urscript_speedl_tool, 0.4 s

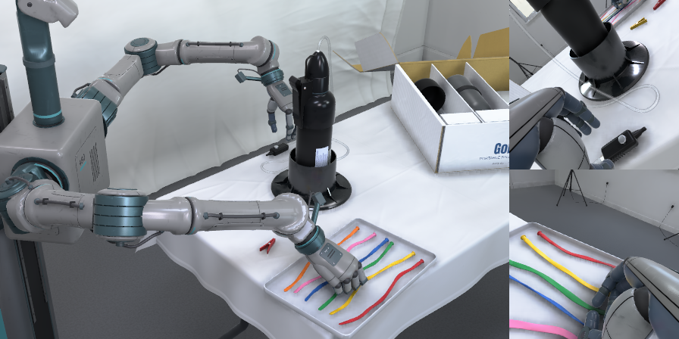R 201 1005 1194, 21 91 35, 78 6 -62, 0, tips 18 35 104, 19 55 103, 6 36 87, -9 31 78, -18 32 70. L 80 949 1748, -3 100 -3, -69 0 73, 43, tips 15 -18 122, 21 -77 123, 4 -77 123, -12 -78 120, -27 -80 107. Camera 1007, 0 52 85, 100 -1 0

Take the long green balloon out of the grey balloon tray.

speedl(in_tool([-0.002, 0.000, 0.005, 0.00, 0.00, 0.00]), a=5) # right
rq_move(255) # right
set_thumb([0.000, 0.016, 0.000]) # right
set_index([0.002, -0.002, 0.000]) # right
set_middle([0.000, 0.000, -0.001]) # right
set_ring([0.000, 0.000, -0.002]) # right
set_little([0.002, 0.000, 0.000]) # right
speedl(in_tool([0.000, 0.000, 0.000, 0.00, 0.00, 0.00]), a=5) # left
rq_move(136) # left
set_thumb([0.000, 0.000, 0.000]) # left
set_index([0.000, 0.000, 0.000]) # left
set_middle([0.000, 0.000, 0.000]) # left
set_ring([0.000, 0.000, 0.000]) # left
set_little([0.000, 0.000, 0.000]) # left
